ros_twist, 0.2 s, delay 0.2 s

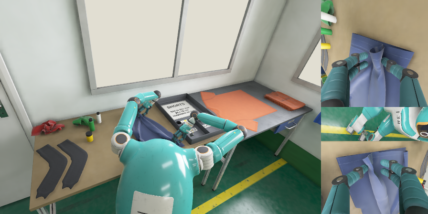R 349 -93 845, -38 43 -82, -50 64 58, 28, tips 0 -23 146, 12 22 147, -12 22 147. L 610 240 837, -32 53 -78, 61 -52 -60, 30, tips 0 24 145, 12 -23 147, -12 -23 147. Base. Camera -557 -23 1727, 83 7 -55, 13 -99 8

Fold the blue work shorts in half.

right_twist: {linear: {x: 0.007, y: -0.011, z: 0.009}, angular: {x: -0.08, y: -0.05, z: 0.04}}
right_gripper: {position: 0.039}
right_thumb: {thumb_x: 0.000, thumb_y: -0.001, thumb_z: 0.000}
right_index: {index_x: 0.000, index_y: 0.007, index_z: 0.000}
right_middle: {middle_x: 0.000, middle_y: 0.007, middle_z: 0.000}
left_twist: {linear: {x: 0.017, y: -0.015, z: 0.006}, angular: {x: -0.12, y: -0.03, z: 0.00}}
left_gripper: {position: 0.040}
left_thumb: {thumb_x: 0.000, thumb_y: 0.000, thumb_z: 0.000}
left_index: {index_x: 0.000, index_y: 0.000, index_z: 0.000}
left_middle: {middle_x: 0.000, middle_y: 0.000, middle_z: 0.000}
cmd_vel: {linear: {x: 0.000, y: 0.000}, angular: {z: 0.00}}
